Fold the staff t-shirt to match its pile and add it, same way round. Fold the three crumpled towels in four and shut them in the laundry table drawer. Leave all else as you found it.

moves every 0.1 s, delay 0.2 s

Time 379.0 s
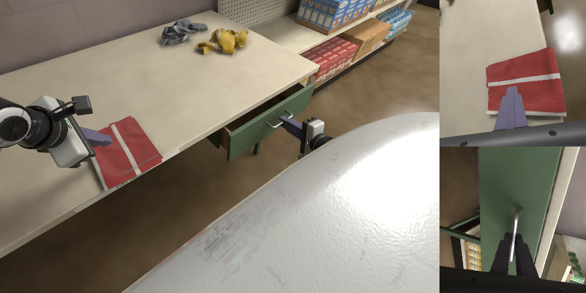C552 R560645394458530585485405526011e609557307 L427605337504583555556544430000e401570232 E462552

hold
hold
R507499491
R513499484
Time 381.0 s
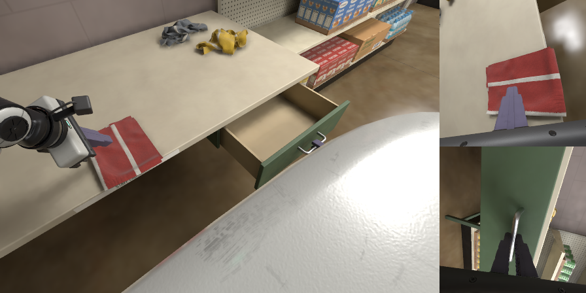C552 R583645365457530586482405524010e613549305 L427605337504583555556544430000e400570232 E462552

hold
R506499490
R508499489
R509499487
R509498486
R509498486
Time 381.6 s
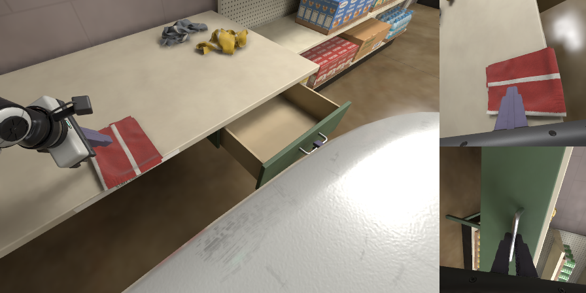C552 R583645364458530586482405524010e613549304 L427605337504583555556544430000e400570232 E462552

R509498487
R509498487
R509498486
R509498486
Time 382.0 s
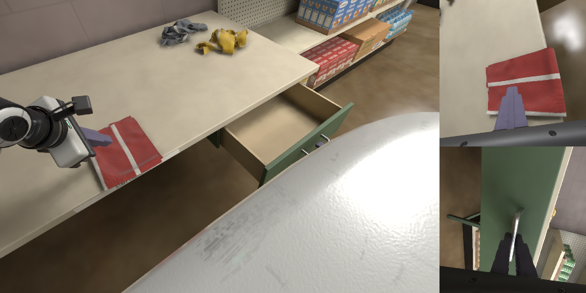C552 R585645362458530586481405524010e613549304 L427605337504583555556544430000e400570232 E462552

R509498487
R509498487
R509498486
R510498486
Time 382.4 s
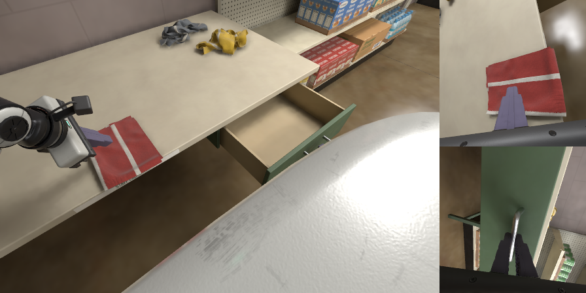C552 R586645360458530586481405524010e614549304 L427605337504583555556544430000e400570232 E462552

R509498486
R509498486
R509498486
R509498486
